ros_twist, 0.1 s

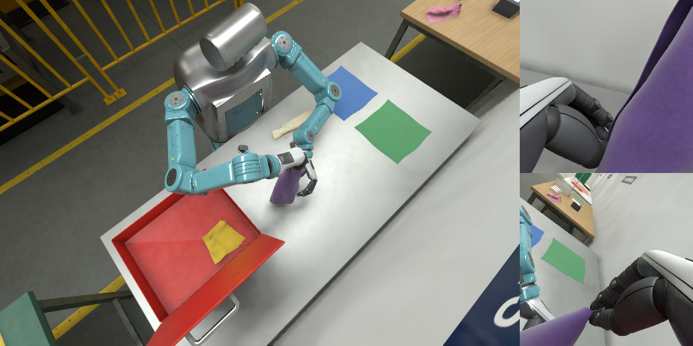R 559 -76 334, 8 30 -95, 25 92 31, 0, tips 16 38 125, 22 49 125, 5 47 125. L 583 -64 104, 19 -86 -47, -98 -22 0, 11, tips 15 -33 124, 21 -59 126, 4 -61 125. Base. Camera 755 -342 1039, -33 21 -92, 62 78 -4

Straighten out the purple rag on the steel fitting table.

right_twist: {linear: {x: 0.000, y: 0.000, z: 0.000}, angular: {x: 0.00, y: 0.00, z: 0.00}}
right_gripper: {position: 0.000}
right_thumb: {thumb_x: 0.000, thumb_y: 0.000, thumb_z: 0.000}
right_index: {index_x: 0.000, index_y: 0.000, index_z: 0.000}
right_middle: {middle_x: 0.000, middle_y: 0.000, middle_z: 0.000}
left_twist: {linear: {x: 0.000, y: 0.000, z: 0.000}, angular: {x: 0.00, y: 0.00, z: 0.00}}
left_gripper: {position: 0.003}
left_thumb: {thumb_x: 0.000, thumb_y: -0.011, thumb_z: 0.000}
left_index: {index_x: 0.000, index_y: 0.018, index_z: 0.001}
left_middle: {middle_x: 0.000, middle_y: 0.012, middle_z: 0.000}
cmd_vel: {linear: {x: 0.000, y: 0.000}, angular: {z: 0.00}}
